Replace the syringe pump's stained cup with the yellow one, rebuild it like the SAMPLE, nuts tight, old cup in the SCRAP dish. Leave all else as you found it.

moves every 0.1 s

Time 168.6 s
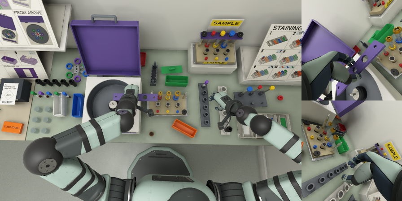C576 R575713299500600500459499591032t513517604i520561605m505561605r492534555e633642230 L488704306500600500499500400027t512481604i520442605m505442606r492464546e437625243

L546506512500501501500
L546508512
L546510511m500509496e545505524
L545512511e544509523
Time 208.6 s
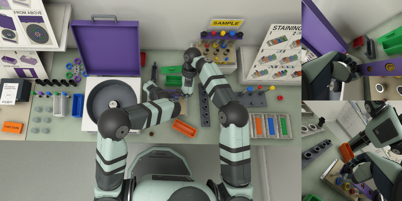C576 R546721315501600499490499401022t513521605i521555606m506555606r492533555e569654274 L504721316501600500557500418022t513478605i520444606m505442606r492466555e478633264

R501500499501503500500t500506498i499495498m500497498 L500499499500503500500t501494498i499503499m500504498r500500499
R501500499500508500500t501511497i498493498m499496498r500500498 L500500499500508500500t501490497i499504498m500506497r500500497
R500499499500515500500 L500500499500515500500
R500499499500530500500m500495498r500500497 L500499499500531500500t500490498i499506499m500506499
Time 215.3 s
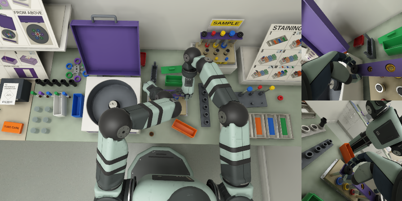C576 R546721315501600498492498400030t512518605i520561606m505561605r491534555e570654274 L504721316501600500559499420030t513482605i520440605m505439606r492466555e478633264

R500500498501502500500t500505500i500493500m500495500 L500499500500503500500t500494500
R500500499501502499500t500505500i500493500m500495500 Lt500494500i500505500m500506500
R500499499500503499500t501500500i500498500m500495500 L499499498501502500500t500500499i500505500m500501499
R500499499500504500500t501504499i499496499m500498499 L500499499501504500500t500498499i499501500m500502499
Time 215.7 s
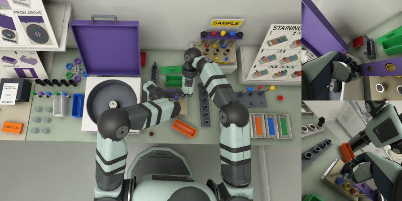C576 R546721315501600499489499401022t512521605i520555606m505556606r491534555e570654274 L504721316501600500557500418022t513478605i521444606m506443606r492466555e477632264

R500500499500509500500t501510497i499494498m500496498r500500498 L500500499500509500500t500492498i499503499m499505498
R500500499500518500500t502516496i499491497m500494497 L500500498500518500500t500487497i499505498m499507498r500500497
R499499499501533500500r500500498 L500499498500534500500t500488497
R499499499501547500500t502515496i498491497m499492497r500500498 L500499499500548500500e443501498
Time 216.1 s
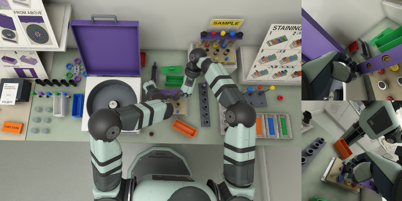C576 R546721315501600499461499408020t512523604i521555606m506556605r491534553e577652274 L504721316500600500530500405020t513477604i520445605m505444606r492466553e469630263

R499499499501553500500r500500498 L500500498500553499500r500500498
R499499499501554500500t501511497i498493498m500494498r500500498 L500499498500554499500t500490498r500500498
R499498499501554500500t501510497i499493498r500500498e549491481 L501499499500555499500
R500498499501555500500r500500498 L501499499501556499500r500500498
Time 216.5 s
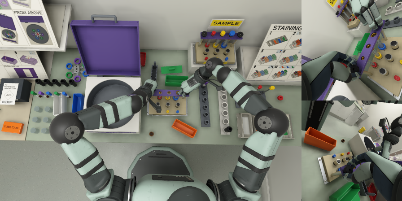C576 R546721315501600499406501465021t512521604i520554606m505555605r491534551e598645266 L504722316501600499453499412021t513477605i520445605m505444606r492466551e442636261

R500498500501555500500t501512497r500501498 L501499498501556500500
R500498500501555500500t501513497r500501498 L501499498501556500500t500489497i499504499r500500498
R500498500501555500500t501515496i499493498m499494498r500501498 L501499499501556499500
R500498500500556500500t502516496i498492498m499493498r500501498 L500499499501556499500
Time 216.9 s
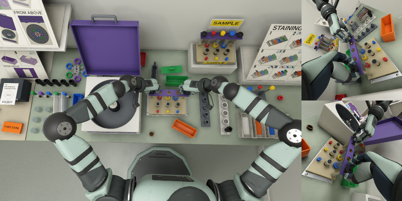C576 R546722315502600499410502545020t512522604i521554605m505556605r491535548e611642258 L503722316500600500403500475021t513478605i520445605m505444606r492466549e437643263

R500498500500556500500e490487497 L500499499501556500500t500487496i499505499r500499499
R500499500501556500500m500492497 L500499499500556500500t499485496m501507498
R500499500501556499500t502510498i499494498m500494498 L500500499500556500500i499506498m500507497
R501499500500555499500 L500500499500556500500i499507498r500499499
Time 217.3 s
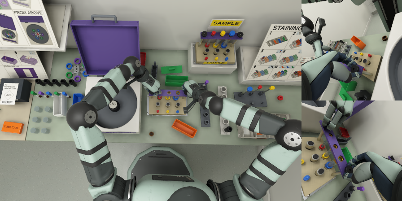C576 R546721315501600498473502596020t512523604i520554606m505556606r491536547e600635258 L503722316501600500417501555020t513477605i520445605m505444606r492465548e453646272

R501499499500556499500 L501500498500555500500
R501499499501555499500t501512497i499493498m500493497 L501500498501554500500m500508497
R501499499501547499500t501511497 L501499498501546501500
R501499498501536500500t501510497m500494497 L501499498500535501500
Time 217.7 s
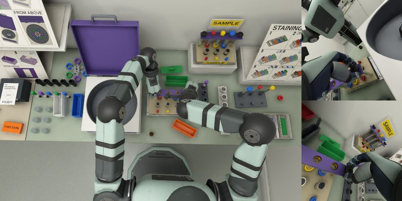C576 R546721315501600498548501588020t512522605i521554606m505556605r491536547e574632261 L503722316501600500480500598020t513477605i520445605m505444606r492464547e474651276

R501499498501520500500m500494498 L501500498500520501500t499488497i499505499m500507498r500499500
R501499498500507500500 Lt498490497i499504499m500506498
L501499498t499489497i499505499
Rt502512497 Lt498490497
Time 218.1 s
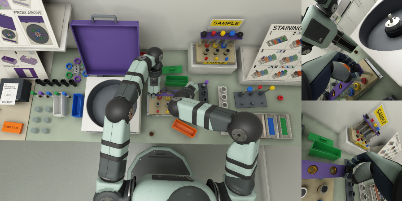C576 R546721315501600499563500577020t512522604i521554606m505556605r491536547e568634262 L504722316500600500497500600020t512477605i520445605m505444606r492464547e478652277

R501499498500499500500t501510498i499494499 L501499498500499500500t499492498i500504499m500505498
R501499498500494500500t500504499i499498499m500498499 L501499498500494500500t500497499i500501499m500502499
R501499498500485500500t500499500i500500499m500501500 L500499498500486500500t500501500i500499500m500499500
R501499498500469501500i500501500 L500499498500469500500
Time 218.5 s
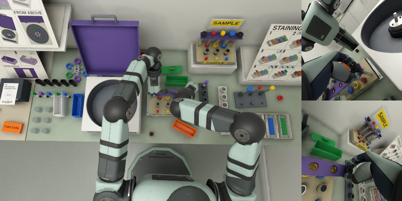C576 R546721315501600499555500584022t513522604i521555606m505557605r491536547e571633261 L504722316500600500487500599022t512478605i520444605m505443606r492463547e475652277

R501499498500454501500t500499500m500501500 L501499498500454500500i500499500m500499500
R500499498500446501500i500501500m500501500 L501499498500446500500t501500500i500499500m500499500
R500499499500445501500t499497500i500502500m500503500 L501499498500445500500t501502500i500497500m500497500
R500498499500445501500t499496500i499506500m500505500r500499502 L500498499500445500500t501504500i500496500m500496500r500501502e448493485
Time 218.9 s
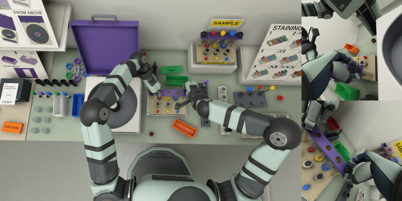C576 R546721315501600499484502599025t513520604i521557606m505559606r491536547e595632257 L504722316500600500423500563026t512480605i520443605m505442606r492463547e457646273

R501498499500444501500t500497500i499505500m500503500r500499504 L500498499500445500500r500501504
R501499500500444501500r500499504 L500499499500445500500i500498500r500501504
R500500500500444500500r500499505 L501499499500445500500r500501505
R500500500500444500500r500499504 L500499500500445500500t500500499r500501504
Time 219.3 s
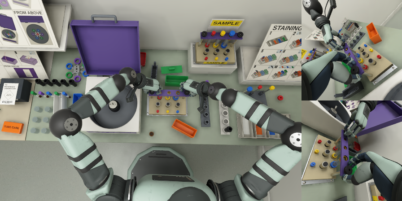C576 R546721315501600498416502554032t513518604i520562606m505562606r491534552e610640257 L504722316500600499401500486032t513483605i520439605m505438606r492465551e438644264

R500500500500444501500i500499500r500499504 L500500500500444500500t500499500r500501504e490492489
R501500499500444501500 L500500500500444500500
R501500498500444500500 L500499500500445501500
R501500498500445500500 L500499500500445501500
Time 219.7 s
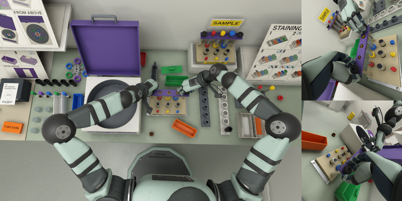C576 R546721315501600499403501474032t513517604i520561606m505562606r491533555e599644265 L503722316500600499444499417031t513483605i520439605m505438606r492466555e439638261

R500500498499446500500 L501499500500446501500e553482507
R500500498499446500500 L501499500500446500500
R500499498499446500500 L500500500501445500500
R500499498500451500500 L500499499501449501500
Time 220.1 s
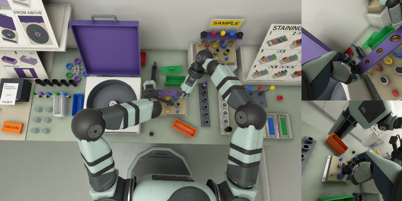C576 R546721315501600499453500412032t513517604i520561606m505562606r491533555e579651273 L503721316501600500521500402031t513482605i520439605m505438606r492466555e464631263

R500499497500458500500 L501499498500456501500
R500499497499473500500 L500499498500472500500
L500500499500489500500
R500500499500499500500
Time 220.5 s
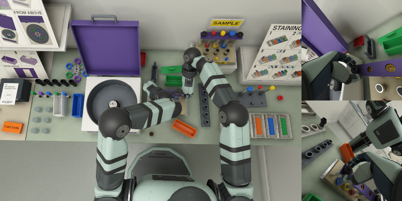C576 R546721315501600499493499400032t513517604i520561606m505562606r491533555e570654274 L504721316500600500560500420031t513482605i520439605m505438606r492466555e478633264

hold
hold
R500499498
Rt500503500i500496500m500496500 Lt500497500i500502500m500504500
